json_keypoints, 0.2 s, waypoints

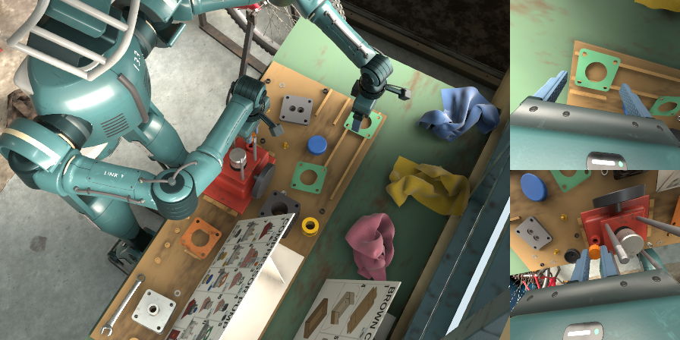R 355 142 160, 0 0 -100, -2 -100 0, 20. L 566 383 72, 0 0 -100, 1 -100 0, 96. Base. Camera 750 -527 1696, -20 35 -91, 87 48 -1
{"right": {"points": [354.8, 142.1, 280.0, 355.1, 162.5, 160.0, 354.3, 122.2, 160.0]}, "left": {"points": [566.3, 383.5, 192.1, 566.6, 325.3, 72.2, 565.6, 441.3, 72.0]}, "base": [0.0, 0.0, 0.000]}

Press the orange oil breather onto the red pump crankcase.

{"right": {"points": [355.0, 142.1, 258.0, 353.6, 152.4, 138.0, 353.3, 132.2, 138.0]}, "left": {"points": [566.3, 383.5, 192.1, 566.7, 325.3, 72.2, 565.7, 441.3, 72.0]}}
